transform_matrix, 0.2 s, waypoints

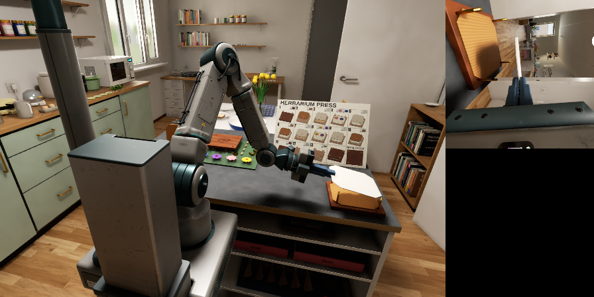R 353 -409 130, -1 -98 -19, 0 -19 98, 1. Base. Camera -451 -258 560, 87 25 -42, 27 -96 -1
matrix: 1.000 -0.002 -0.005 0.353 -0.006 -0.193 -0.981 -0.409 0.001 0.981 -0.193 0.130; gripper: 0.001
base: 0.000 0.000 0.000

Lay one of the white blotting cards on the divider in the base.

matrix: 1.000 -0.002 -0.005 0.355 -0.006 -0.193 -0.981 -0.410 0.001 0.981 -0.193 0.129; gripper: 0.000
